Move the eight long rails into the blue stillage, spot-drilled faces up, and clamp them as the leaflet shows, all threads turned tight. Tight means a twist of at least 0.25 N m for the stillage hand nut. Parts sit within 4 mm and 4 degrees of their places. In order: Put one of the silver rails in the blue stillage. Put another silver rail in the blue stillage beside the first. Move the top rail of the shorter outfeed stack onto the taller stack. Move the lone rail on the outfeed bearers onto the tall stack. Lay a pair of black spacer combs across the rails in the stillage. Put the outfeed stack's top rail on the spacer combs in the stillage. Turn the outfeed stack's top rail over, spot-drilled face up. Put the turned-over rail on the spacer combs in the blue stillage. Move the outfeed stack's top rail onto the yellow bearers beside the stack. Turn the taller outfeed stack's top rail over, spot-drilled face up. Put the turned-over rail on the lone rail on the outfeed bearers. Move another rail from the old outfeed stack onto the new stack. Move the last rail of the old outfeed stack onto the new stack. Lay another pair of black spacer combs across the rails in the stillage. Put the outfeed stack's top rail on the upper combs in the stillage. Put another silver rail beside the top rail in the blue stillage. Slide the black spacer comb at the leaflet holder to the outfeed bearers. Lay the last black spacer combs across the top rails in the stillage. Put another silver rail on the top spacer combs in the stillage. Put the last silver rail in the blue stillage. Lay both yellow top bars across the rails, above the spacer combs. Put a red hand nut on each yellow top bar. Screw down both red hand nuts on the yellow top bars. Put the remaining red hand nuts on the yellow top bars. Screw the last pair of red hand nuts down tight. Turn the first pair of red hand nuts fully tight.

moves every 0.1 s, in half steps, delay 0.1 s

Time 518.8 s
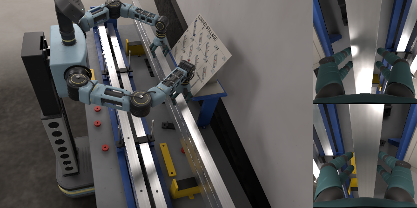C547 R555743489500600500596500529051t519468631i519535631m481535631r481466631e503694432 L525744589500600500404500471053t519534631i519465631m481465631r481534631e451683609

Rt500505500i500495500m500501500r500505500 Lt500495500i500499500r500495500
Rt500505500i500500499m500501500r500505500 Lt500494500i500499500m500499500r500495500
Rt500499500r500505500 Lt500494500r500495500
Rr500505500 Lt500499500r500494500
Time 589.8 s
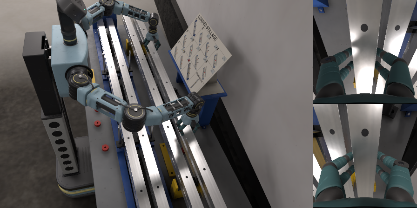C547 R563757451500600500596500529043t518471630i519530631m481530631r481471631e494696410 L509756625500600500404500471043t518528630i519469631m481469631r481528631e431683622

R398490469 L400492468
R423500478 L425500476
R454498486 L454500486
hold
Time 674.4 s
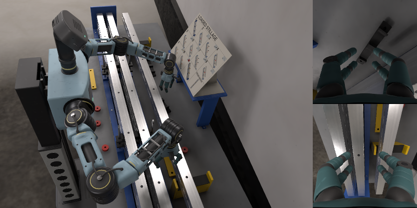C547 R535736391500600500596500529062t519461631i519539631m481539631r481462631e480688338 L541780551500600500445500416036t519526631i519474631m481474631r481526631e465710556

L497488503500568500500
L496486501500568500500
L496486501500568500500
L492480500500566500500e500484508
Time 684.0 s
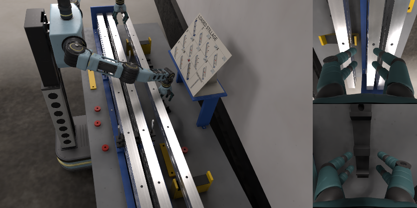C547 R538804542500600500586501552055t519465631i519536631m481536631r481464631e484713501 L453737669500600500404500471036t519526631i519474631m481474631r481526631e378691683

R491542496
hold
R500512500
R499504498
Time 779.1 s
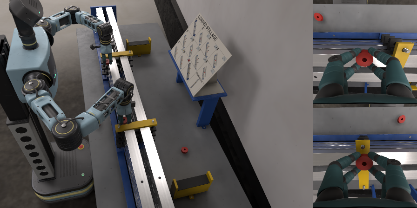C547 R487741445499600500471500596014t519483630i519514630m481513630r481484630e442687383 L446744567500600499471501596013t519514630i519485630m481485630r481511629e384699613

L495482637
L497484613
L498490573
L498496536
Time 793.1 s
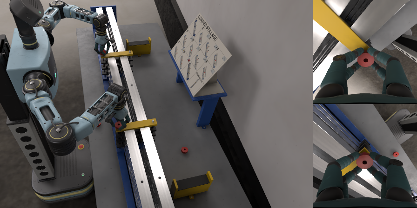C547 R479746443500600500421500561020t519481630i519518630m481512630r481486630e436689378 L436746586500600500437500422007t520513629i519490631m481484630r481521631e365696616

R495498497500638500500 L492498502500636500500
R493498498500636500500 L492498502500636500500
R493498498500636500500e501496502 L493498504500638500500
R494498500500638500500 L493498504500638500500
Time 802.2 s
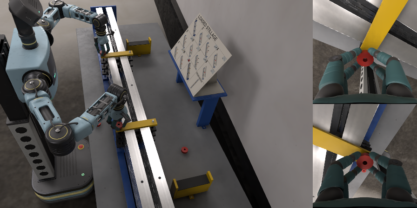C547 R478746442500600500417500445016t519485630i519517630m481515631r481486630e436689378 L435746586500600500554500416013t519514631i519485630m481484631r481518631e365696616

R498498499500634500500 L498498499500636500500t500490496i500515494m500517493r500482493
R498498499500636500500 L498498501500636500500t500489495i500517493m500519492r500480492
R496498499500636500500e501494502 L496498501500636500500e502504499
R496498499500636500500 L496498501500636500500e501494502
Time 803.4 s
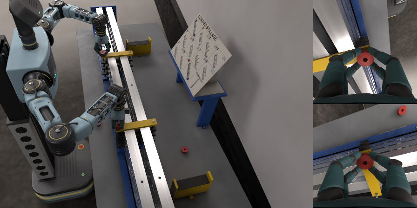C547 R479746442501600500517500599015t519485630i519516630m481515631r481486630e436689378 L435746585500600500402500519012t520514630i519486630m481485631r481517631e365696616

R496498501502636499500 L497498503500636500500
R496498501502636499500 L497498505500636500500
R497498503501636502500 L497498505500638500500
R497498503500636500500e503496503 L499498504500636500500
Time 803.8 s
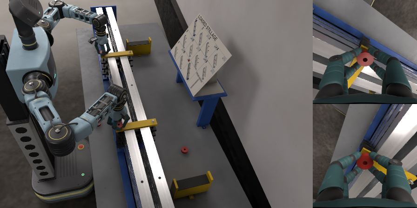C547 R479746442500600500581500559015t519485630i519517630m481515631r481486630e436690378 L435746585500600500443500582012t520513630i519485630m481485631r481517631e365696616

R497498503500636500500 L499498504500636500500
R497498503502636499500 L499498504500636500500
R497498503502636499500 L499498504500636500500
R497498503502636499500 L499498502501636498500e504496499
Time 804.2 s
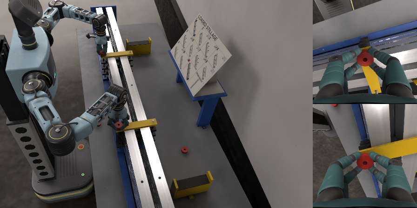C547 R478746442500600500599500485015t519485630i519516630m481515631r481486630e436689378 L435746586500600500518500598012t520513630i519485630m481485631r481517631e365696616

R499498502500636500500 L501498502501636498500
R499498502500636500500 L501498502499636498500
R499498502500636500500 L501498502500636500500
R499498502500636500500e501496502 L501498502500636500500t499491496i501517492m501518492r501480491
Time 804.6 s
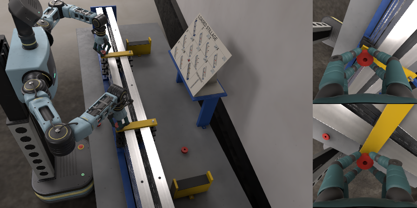C547 R478746442500600500560500420015t519485630i519517630m481515631r481486630e437690378 L435746586500600500582500558012t520513630i519485630m481485631r481517631e365696616

R498498501499636498500 L501498502502636499500
R498498501499630498500 L500498500501630498500
R498498501499594498500 L500498500499594498500
hold
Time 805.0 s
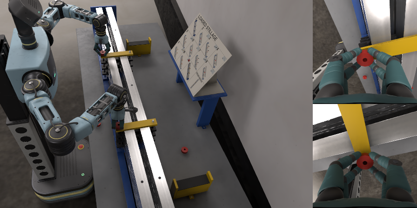C547 R478746442500600500488500401015t519485630i519517630m481515631r481486630e437689378 L435747586500600500599500486012t519513630i519485630m481485631r481517631e365696616

L498498501500518500500
hold
hold
Lt499493498i501515494m501515494r501483493
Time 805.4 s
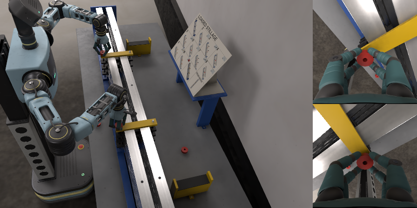C547 R478746442500600500474500403015t519485630i519517630m481515631r481486630e437689378 L435747586500600500596500472012t519514630i519486630m481484631r481517631e365696616

Rt499506498i500491497m500490496r500508497 Lt499496499i501508497m501508497r501491497
Rt500499500i500499500m500501500r500499500 Lt500499500i500500499m500501500r500499500
Rt500498500i500502500m500502500r500498500 Lt500502500i500498500m500498500r500502500
Rt500496500i500504500m500504500r500496500 Lt500504500i500496500m500496500r500504500
Rt500492500i500509500m500509500r500490500 Lt500509500i500491500m500491500r500509500
Rt499491500i500510500m500510500r500488500 Lt500511500i500490500m500491499r500509499
Rt499495500i500506500m500507500r500492500 Lt499507501i500493501m500493500r500505500
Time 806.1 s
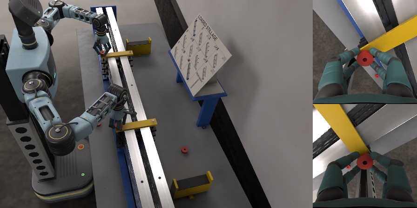C547 R478746442500600500474500403029t519478631i519523631m481522631r481479631e437689378 L435746586500600500596500472026t519521630i519479631m481477631r481524631e365696616

Ri500501500m500502500r500497500 Lm500498500r500501500
R498498499500478500500 L498498499500478500500i500499500
R498498499500436500500 L498498499500436500500
R498498499500398500500 L498498499500398500500
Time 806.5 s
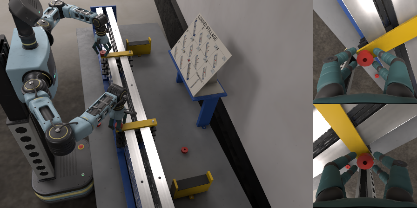C547 R478746442500600500480500402036t519474631i519526631m481526631r481474631e436689378 L435746586500600500597500478036t518526631i519474631m481474631r481526631e365696616

R498500501500374500500e501496502 L498500501500374500500e502496501
R498500501500366500500 L500500500500366500500
R498498501500364500500 L500500500500364500500
R498498499500364500500 L498498499500364500500
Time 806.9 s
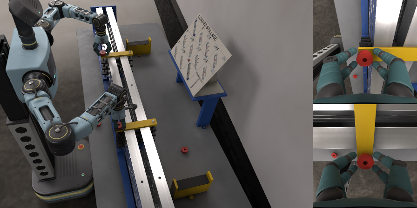C547 R478746442500600500548500412035t519474631i519526631m481526631r481474631e436689378 L435746586500600500589500545036t518526631i519474631m481474631r481526631e365696616

R499498498500364500500 L498498499500364500500
R499500498500364500500 L498498499500364500500
R499500498500364500500e501498502 L498500499500364500500
R498500499500364500500 L498500499500364500500
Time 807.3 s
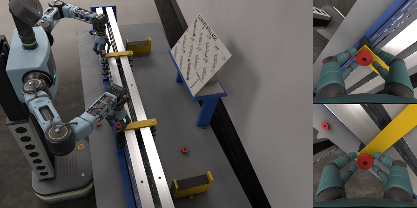C547 R478746442500600500596500471035t519474631i519526631m481526631r481474631e436690378 L435746586500600500531500595036t518526631i519474631m481474631r481526631e365696616

R498498499500364500500 L498500501500364500500
R498498501498364501500 L498498501500364500500
R498498501498364501500 L498498501500364500500
R498500501500364500500e502496501 L498498499500364500500e502496501
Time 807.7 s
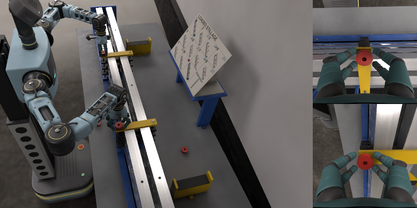C547 R478746442500600500588500547035t519474631i519526631m481526631r481474631e437690378 L435746586500600500455500590036t518526631i519474631m481474631r481526631e365696616

R498500499500364500500 L498500499500364500500
R498500499500364500500 L498500499500364500500
R498500499500364500500 L498500499499364498500
R498498501500366500500 L498498501499364498500
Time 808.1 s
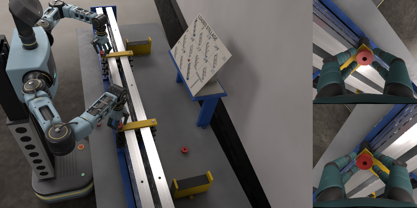C547 R478746442500600500530500595035t519474631i519526631m481526631r481474631e436689378 L435746586500600500405500532036t518526631i519474631m481474631r481526631e365696616

R498498501499366498500 L498498501500364500500
R498498501499364498500e501498502 L498498501500364500500
R498500499499364498500 L498500499500364500500
R498500499498364501500 L498500499500364500500
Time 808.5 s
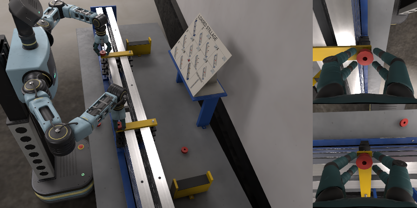C547 R478746442500600500454500589035t519474631i519526631m481526631r481474631e436689378 L435746586500600500410500456036t518526631i519474631m481474631r481526631e365696616

R498498499498364501500 L498500499499364498500
R498498499500364500500 L498498501500364500500
R498498501500364500500e501496502 L498498501500364500500e502492501
R498500499500364500500 L498498499500364500500
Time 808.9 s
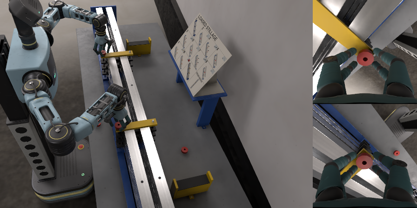C547 R478746442500600500405500531035t519474631i519526631m481526631r481474631e436690378 L435746586500600500467500406036t518526631i519474631m481474631r481526631e365696616

R498500499499364498500 L498498499502364499500
R498500499499364498500 L498500499500364500500
R498500499499364498500 L498500499500364500500
R500498500500388500500 L499500498500388500500
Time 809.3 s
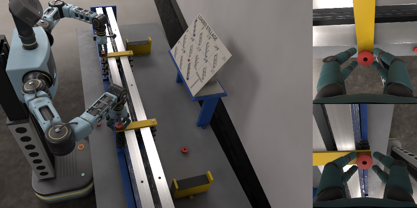C547 R478746442500600500410500455035t519474631i519526631m481526631r481474631e436690378 L435746586500600500543500410036t518526631i519474631m481474631r481526631e365695616

R500498500500430500500 L500498500500430500500
R498500501500468500500
R498500499 L498498501
hold
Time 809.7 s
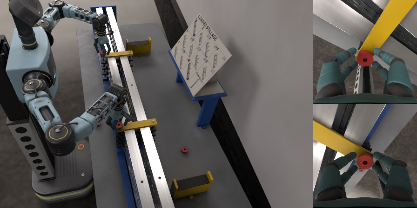C547 R479746442500600500435500424035t519474631i519526631m481526631r481474631e436690378 L435746586500600500575500434036t518526631i519474631m481474631r481526631e365696616

hold
Rt500504500i500496500m500495500r500504500 L498500499t500494500i500504500m500505500r500495500
hold
Rt500504500i500496500m500495500r500504500 Lt500494499i500504500m500505500r500495500
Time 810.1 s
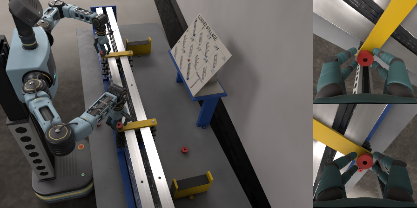C547 R478746442500600500436500423030t519477631i519524631m481523631r481476631e436690378 L435746586500600500575500434029t518522631i519476631m481477631r481523631e365696616

Rt500504500i500496500m500495500r500504500 Lt500494499i500504500m500505500r500495500
Rt500504500i500496500m500495500r500504500 Lt500495500i500504500m500505500r500495500
Rt500504500i500496500m500495500r500504500 Lt500501500i500504500m500505500r500501500
Rt500499500i500496500m500495500r500504500 Li500504500m500499500r500501500
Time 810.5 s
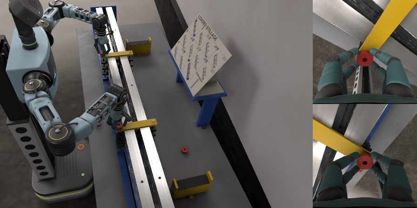C547 R479746442500600500436500424021t519481631i519519631m481518631r481481631e436690378 L435746586500600500575500434021t518519631i519481631m481481631r481521631e365696616

Ri500496500m500501500r500504500 Li500504501m500499500
Ri500501500r500501500 Li500504500
Rt500505499i500494498m500492497r500506498 Li500505500
Rt500510497i500486495m500484494r500514495 Lt500498500i500503499m500504499r500496499
Rt500513495i500480492m500479491r500519492 Lt500494498i500509496m500511496r500489496
R498498501500506500500t500511496m500482492 L498498499502506499500t500491497i500513494m500515495r500485495
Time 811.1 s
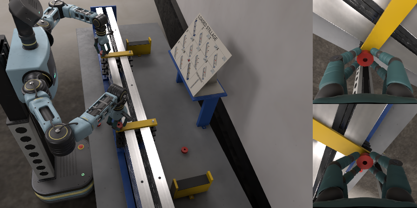C547 R478746442500600500435500424018t519483630i519517630m481515630r481484630e436690378 L435746586500600500575500434018t518519631i519485631m481482631r481521631e365696616

R498498501500542500500m500483493e501492502 L498498499502546499500
R498498501500584500500 L498498501500590500500i500513495r500487496
R498498501500618500500 L498498501500626500500t500492497i500515494m500514494r500486495
R498498501500632500500i500483493 L498498501500640500500t500491497i500516493m500516494r500484494
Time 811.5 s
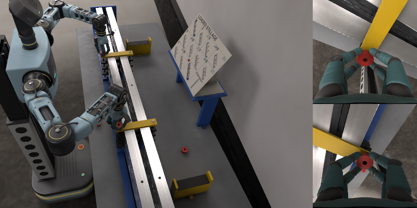C547 R478746442500600500417500444015t519484629i519516630m481514630r481484630e436689378 L435747586500600500552500415014t519517630i519487630m481484630r481518630e365696616

R498498501500636500500 L498498499500644500500t500490496i500517492m500516493r500483493
R498498499500636500500 L498498499500646500500
R498498499500636500500 L498498499500646500500
R498498499500636500500e501496502 L498498499500646500500
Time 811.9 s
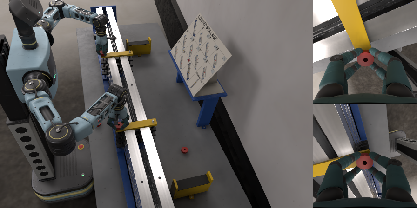C547 R479746442500600500402500518015t519484629i519516630m481514630r481484630e436690378 L435747586500600500473500404013t519516630i519487630m481485630r481517630e365696616

R496498499500636500500 L496498499500646500500
R496498499500636500500 L496498501500646500500
R496498499500636500500 L496498501500646500500
R496498499500636500500 L496498501500644500500
